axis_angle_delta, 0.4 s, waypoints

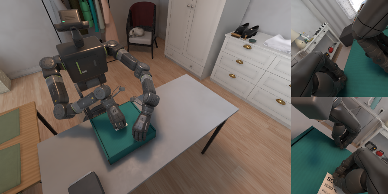R 606 3 93, 9 9 -99, 100 0 9, 0, tips 15 42 124, 22 52 126, 4 50 125, -12 51 122, -27 53 109. L 720 27 89, 16 -27 -95, -50 81 -31, 0, tips 14 -45 122, 22 -51 126, 3 -51 125, -13 -51 122, -28 -52 110. Base. Camera 1069 -138 782, -59 38 -71, 56 83 -1

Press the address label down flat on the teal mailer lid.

right position: 0.0 0.0 0.0; gripper: 0.0; thumb: 0.0 0.3 -0.1; index: 0.0 -0.4 -0.1; middle: 0.0 -0.1 -0.1; ring: 0.0 0.1 0.0; little: 0.0 0.0 0.0
left position: 0.0 0.0 -0.7; rotation: 0.65 0.74 -0.18 0.2; thumb: 0.2 -0.8 -0.2; index: -0.1 0.6 -0.2; middle: 0.1 0.3 -0.2; ring: 0.0 0.0 0.0; little: 0.0 0.0 0.0
base: 0.0 0.0 0.0
